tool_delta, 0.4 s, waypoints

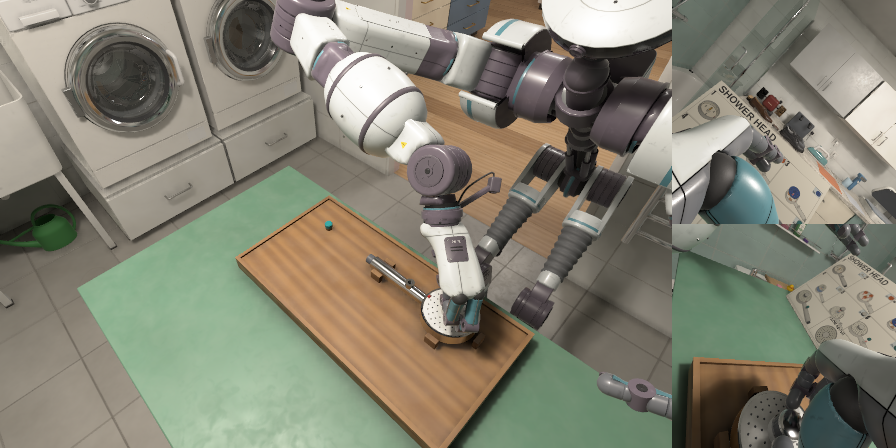R 176 625 389, -1 100 -4, 9 -4 -100, 18, tips 24 31 133, 26 85 135, 9 54 91. L 252 425 103, -94 19 27, 28 7 96, 119, tips 21 13 152, 30 -130 154, 6 -130 154. Camera 701, -3 71 70, 100 5 0

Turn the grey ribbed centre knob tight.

R500503499499504449499t499500500i500499500m500500500 L500500500t500500500
